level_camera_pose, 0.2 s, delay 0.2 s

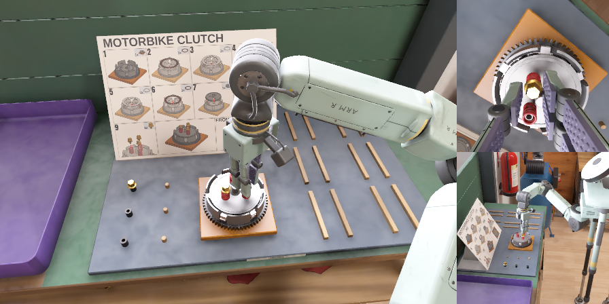R 38 471 376, 0 100 0, -75 0 -67, 21. Camera 590, 0 72 69, 100 0 0
R509618344500600500425500433021

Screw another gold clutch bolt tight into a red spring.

R509618344500600500407500464009
